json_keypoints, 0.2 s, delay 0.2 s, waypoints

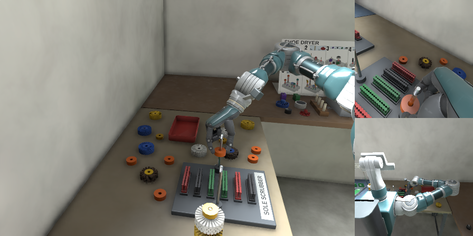R 455 -90 100, -9 36 -93, 97 23 0, 17, tips 17 23 124, 15 67 125, 6 45 63, -10 43 56, -22 42 51. Base. Camera 501 574 538, 12 -88 -45, -99 -14 1
{"arm": {"points": [466.1, -133.6, 210.9, 437.2, -94.7, 99.6, 473.5, -86.0, 99.5], "thumb": [16.6, 23.4, 124.5], "index": [15.4, 66.7, 125.0], "middle": [6.2, 44.9, 63.0], "ring": [-9.8, 43.0, 55.6], "little": [-22.2, 42.2, 50.9]}, "base": [0.0, 0.0, 0.000]}

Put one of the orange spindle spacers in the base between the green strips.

{"arm": {"points": [465.8, -133.7, 162.4, 445.2, -92.9, 50.9, 466.3, -87.8, 51.0], "thumb": [16.5, 37.6, 121.4], "index": [17.4, 54.5, 122.4], "middle": [6.2, 44.0, 62.9], "ring": [-9.9, 42.7, 55.6], "little": [-21.5, 41.2, 51.0]}, "base": [-0.6, 0.0, 0.000]}
